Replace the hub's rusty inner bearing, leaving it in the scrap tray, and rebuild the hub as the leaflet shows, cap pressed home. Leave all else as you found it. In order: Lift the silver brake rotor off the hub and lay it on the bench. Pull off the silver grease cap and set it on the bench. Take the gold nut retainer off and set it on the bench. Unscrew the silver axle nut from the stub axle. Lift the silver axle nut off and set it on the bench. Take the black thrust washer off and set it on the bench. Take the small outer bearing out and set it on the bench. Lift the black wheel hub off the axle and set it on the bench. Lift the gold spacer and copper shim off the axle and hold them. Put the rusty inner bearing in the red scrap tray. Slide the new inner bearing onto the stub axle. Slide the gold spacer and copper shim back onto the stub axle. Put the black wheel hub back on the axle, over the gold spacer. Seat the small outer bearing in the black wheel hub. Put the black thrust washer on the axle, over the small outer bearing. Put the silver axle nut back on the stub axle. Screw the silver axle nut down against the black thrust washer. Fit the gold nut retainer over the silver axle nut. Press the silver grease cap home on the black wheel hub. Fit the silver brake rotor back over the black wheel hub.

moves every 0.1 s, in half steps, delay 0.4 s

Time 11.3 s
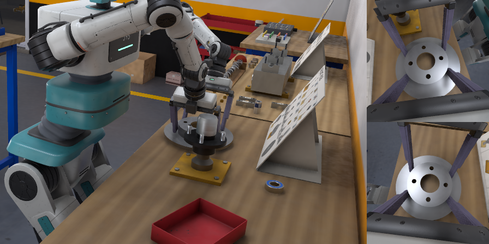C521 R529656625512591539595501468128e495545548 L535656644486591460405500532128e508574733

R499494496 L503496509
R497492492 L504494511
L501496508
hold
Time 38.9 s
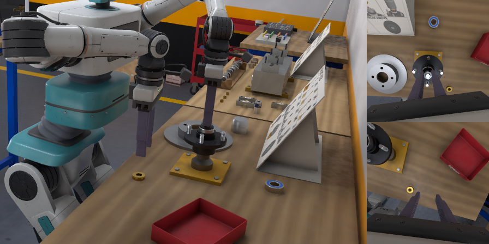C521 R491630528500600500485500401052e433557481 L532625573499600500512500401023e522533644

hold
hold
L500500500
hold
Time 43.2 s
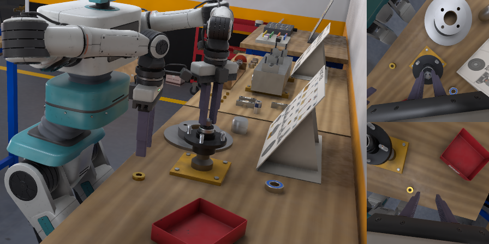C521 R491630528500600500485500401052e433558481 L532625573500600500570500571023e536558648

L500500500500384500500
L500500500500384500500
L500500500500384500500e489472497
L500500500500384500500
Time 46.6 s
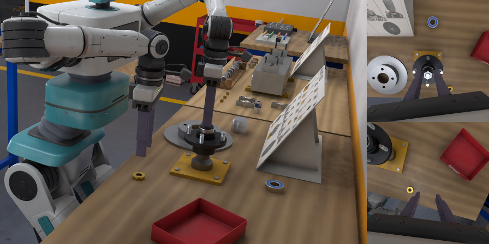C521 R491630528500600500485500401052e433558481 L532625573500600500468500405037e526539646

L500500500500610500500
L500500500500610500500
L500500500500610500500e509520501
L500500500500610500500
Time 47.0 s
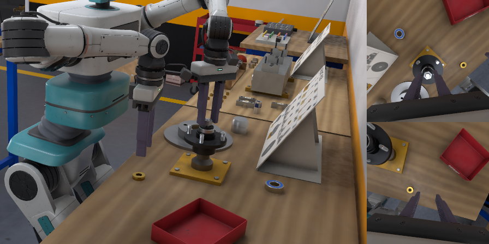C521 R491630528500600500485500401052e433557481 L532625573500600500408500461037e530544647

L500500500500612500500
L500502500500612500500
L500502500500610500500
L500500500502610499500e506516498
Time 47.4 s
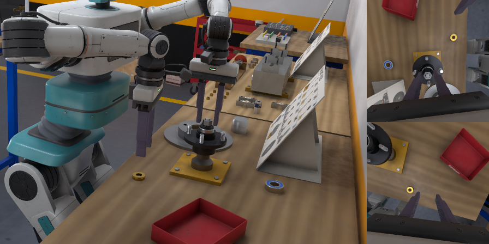C521 R491630528500600500485500401052e433558481 L532624573500600500409500542037e533549648

L500500500502610499500
L500500500500604500475
L500500500500566500500
L500500500
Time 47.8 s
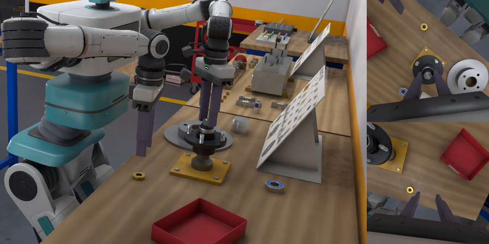C521 R491630528500600500485500401052e433558481 L532625573500600500470500596037e535554648

hold
hold
hold
hold
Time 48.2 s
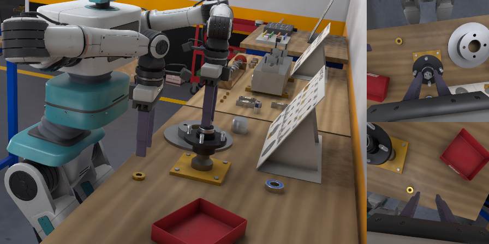C521 R491630528500600500485500401052e433558481 L532624573500600500530500595036e535557648

hold
L500500500500454500500e496488499
L500500500500406500500
L500500500500390500500
L500500500500390500500
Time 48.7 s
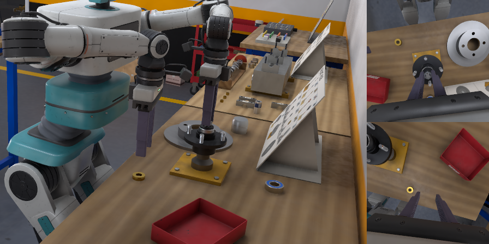C521 R491630528500600500485500401052e433558481 L532624573501600500530500595023e535556648

L500500500500388500500e491476499
L500500500500388500500
L500500500500388500500
L500500500500388500500
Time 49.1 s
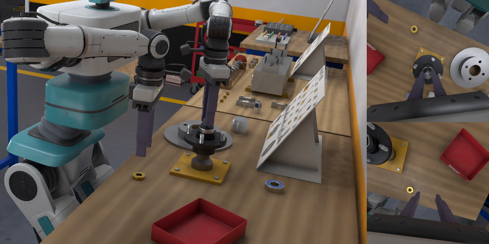C521 R491630528500600500485500401052e433558481 L532624573500600500465500594023e534554648

L500500500500390500500e487474498
L500500500500390500500
L500500500500388500500
L500500500500388500500
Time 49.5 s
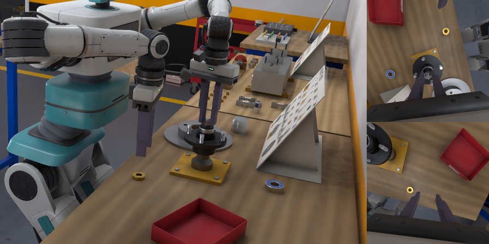C521 R491630528500600500485500401052e433557481 L532624573500600500404500526023e532548647

L500500500500390500500
L500500500500390500500
L500500500500388500500e478468491
L500500500500388500500
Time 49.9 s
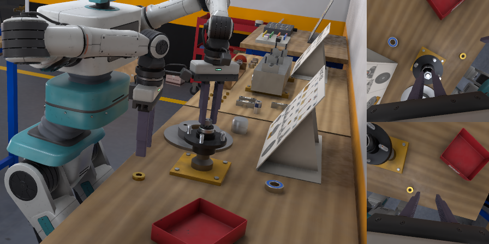C521 R491630528500600500485500401052e433558481 L532624573499600500416500446023e529543647

L500500500500388500500
L500500500502388499500
L500500500502390499500
L500500500500390500500
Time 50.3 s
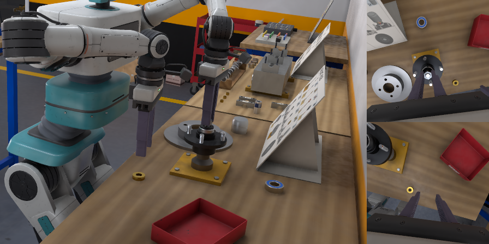C521 R491630528500600500485500401052e433557481 L532624573499600500484500401023e525537645

L500500500500388500500
L500500500502396499500
L500500500502436499500
L500500500500478500500
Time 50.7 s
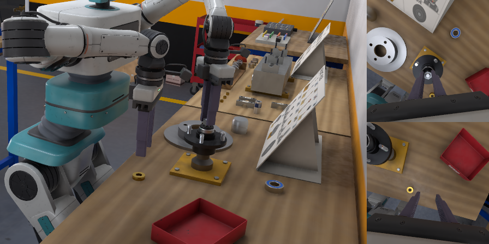C521 R491630528500600500485500401052e433557481 L532624573500600500554500416023e521533644

hold
L500500500500500500500
hold
R503498503500500500506 L500496500
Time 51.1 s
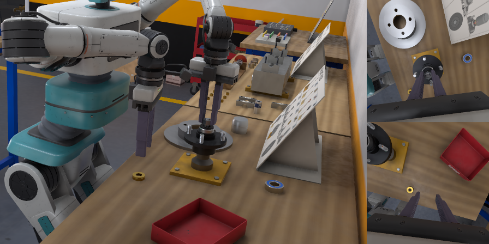C521 R491630528500600500485500401052e433557481 L532624573500600500592500462023e516528640

R520488521 L500472500
R537476540 L504450505
R553468558 L525458530
R563466568 L548482556e511490545
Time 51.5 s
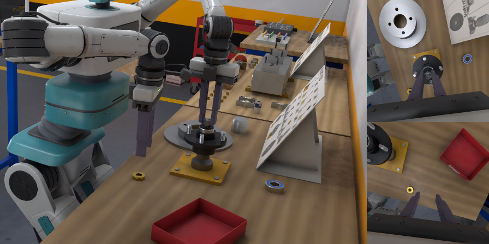C521 R491630528500600500485500401052e433557481 L532624573500600500593500462023e515528641

R567468574 L561508568
R567470574e582460557 L563524569e534516556
R567474574e578466562 L561534568e551536565
R570478576e575474566 L559542569e552546567
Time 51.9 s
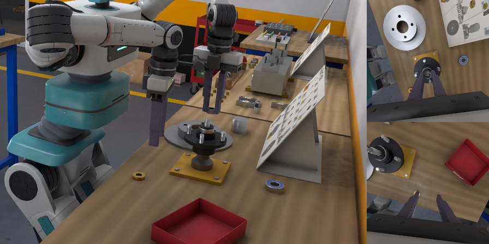C521 R500625538499600500485500401058e444551485 L536616577500600500592500462023e515525644

R570482576 L556550566e548552560
R569486574 L554558560e542558556
R567498573 L550566555e537558547
R560514564 L544572549e532558540
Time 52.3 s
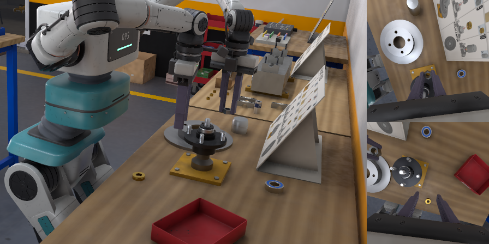C521 R517618556499600500485500401058e467541501 L551623594500600500592500462023e525532661

R536536538 L537578540e529560530
R515550512 L530586532e523558520
R501544497 L520586521e521558512
R499530498 L510580511e518556504
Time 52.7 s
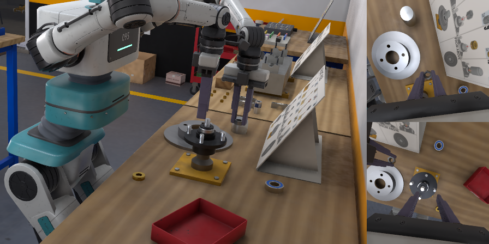C521 R530617570499600500485500401058e478540513 L561635605500600500592500462023e532541669

R499516498 L504560505
R499506498499500498467 L501536502500500500519
L500516500
R500500500 L500506500
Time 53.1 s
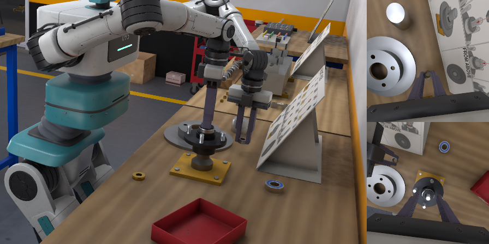C521 R533626573499600500485500401058e484544518 L566656612500600500592500462023e539558674

L500502500
hold
hold
hold
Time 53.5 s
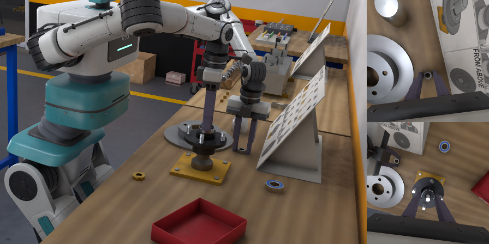C521 R533627573500600500485500401039e484545518 L567661612500600500592500462042e539560673

hold
R500462500 L500476500
R502430493 L499450498500500500520
R509442463 L494422494499502498500
R517478431 L487406485500506500500
R521508413 L475402470501508502500
R523524410 L463408458501508502500
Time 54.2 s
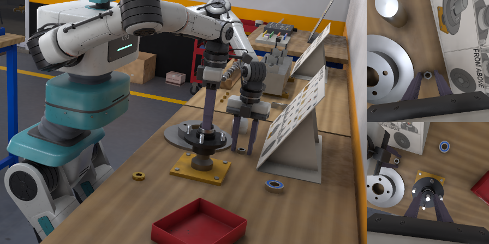C521 R533622573501600500485500401039e483542518 L567658612500600500592500462042e539558674

R523534412 L452418446500508500500
R522542415 L445428438500508500500
R521552417 L439438432500506500500
R520558422 L436448429501506502500
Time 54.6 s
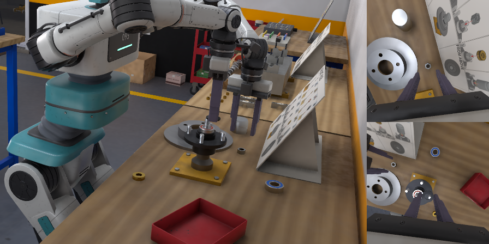C521 R536619558500600500485500401039e478545509 L563638607500600500591500458062e535548674

R519564430 L435458425501508502500
R518572439e501536485 L431468422500508500500
R514580449e505536490 L431486422500508500500
R511584458e506538492 L438506430500506500500
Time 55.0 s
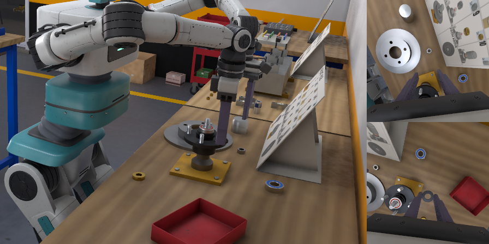C521 R541628540500600500485500401039e476553502 L550623593501600500588499453062e532541664

R508586472 L463538458
R504580486 L487560485498502501500
R503558495 L500556500
R502536499500500500519 L503536501498500501467
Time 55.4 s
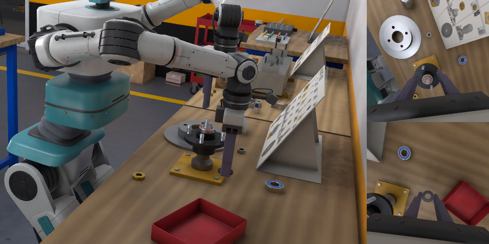C521 R544645527500600500485500401039e477561500 L535617577500600501585500448062e527539649

R500518500 L500518500
R500508500 L500508500
hold
hold
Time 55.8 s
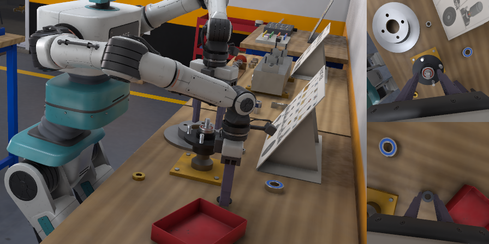C521 R545660524500600500485500401039e479568500 L532628573500600500585500447062e529543646

hold
hold
hold
R500484500 L500478500
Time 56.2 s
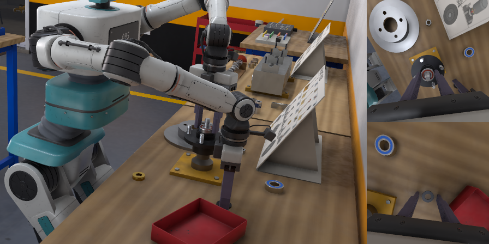C521 R545662524500600500485500401058e479568500 L532630573500600500585500447043e529543646

R499462503500498500518 L500452500
R497430509500488500500 L500430500
R495406516500478500500 L501426508e483466512
R490400533500474500500 L508444544
R487404551500472500500 L515472582
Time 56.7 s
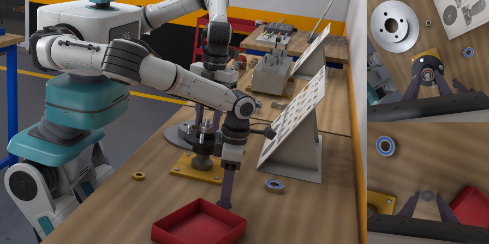C521 R545658524500600500486500401058e478567499 L532625573500600500585500447043e528541647

R484414566501472502500e501452521 L518494604
R480422578501472502500 L520504609
R476434586500472500500 L520512609
R476444592500472500500 L520516609
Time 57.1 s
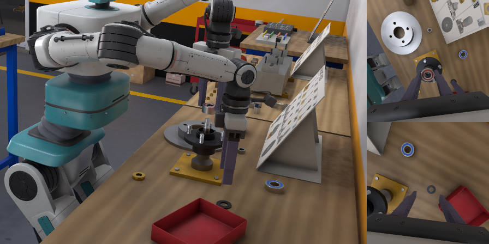C521 R543637531501600500504500400076e476557500 L534613582500600499585499447043e527535657

R476454597501474502500 L519518607
R475464601501474502500 L519522607
R472482600501472502500 L519524606e481522593
R476506592500474500500 L519526606
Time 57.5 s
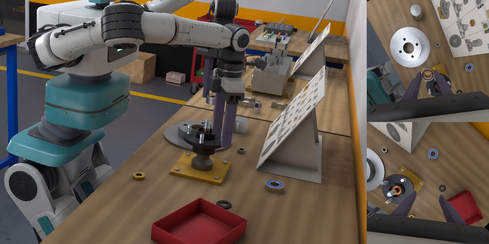C521 R539622549501600500525500403076e477548506 L538615606500600499585499447043e528536680

R487548555500484500500 L521530605
R496582518 L520534603
R500578500e513528496 L519538601
R499552498502500499466 L517542600e465562577
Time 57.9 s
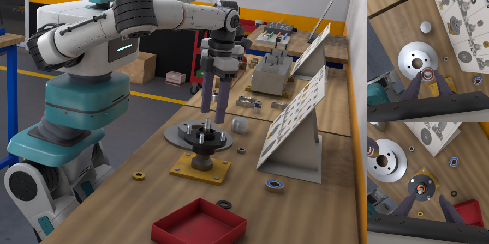C521 R534617569500600500542500409076e481545513 L542620626500600499585499447043e525540697

R500526500 L516548598e463572572
R500512500 L517556594e462576561
L516566585e460566551
L515576575e465560539
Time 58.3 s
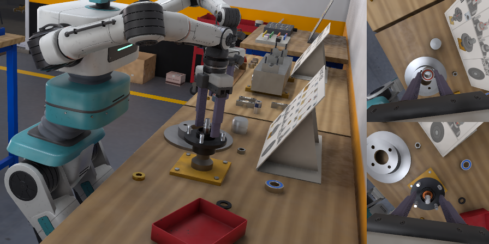C521 R533632573500600500546500411076e486550516 L546628649500600499585500447043e519550716

L512582555
L507582534
L503562516
L501538504500500500519
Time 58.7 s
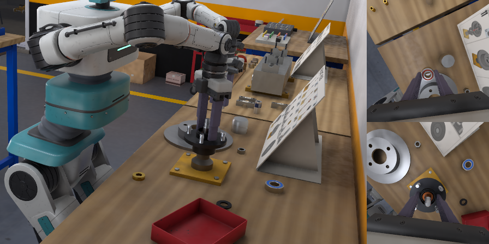C521 R533634573500600500547500412056e487551516 L550644670500600499585500447043e508569733

L500518500500500500500
L500506500
hold
L500502500
